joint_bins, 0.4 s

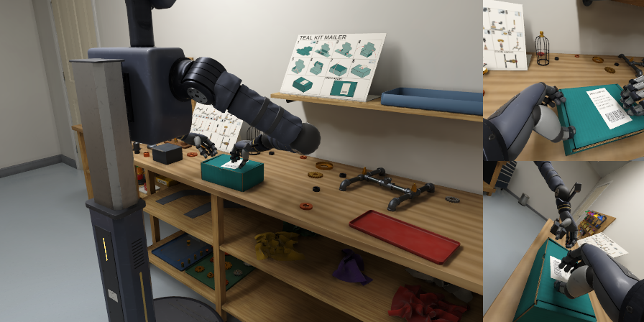R joints 42 48 -73 101 109 -29 -63, 450 -57 889, 8 40 -91, 17 90 41, 25, tips 15 26 125, 21 67 125, 4 66 125, -13 68 122, -27 69 109. L joints 30 55 -63 111 33 -27 81, 482 122 888, 0 -67 -74, -100 -3 3, 56, tips 15 -13 125, 21 -82 125, 4 -84 125, -13 -86 122, -27 -87 109. Torso joints 775. Base. Camera -676 -865 1381, 77 54 -33, 57 -82 -1

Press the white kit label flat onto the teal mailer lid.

128 128 128 128 128 128 128 67 128 128 128 128 128 128 128 128 128 128 128 128 128 128 128 140 91 128 118 84 107 127 165 128 132 128 128 127 128 128 127 128 128 128 128 128 128 128 128 128 128 128
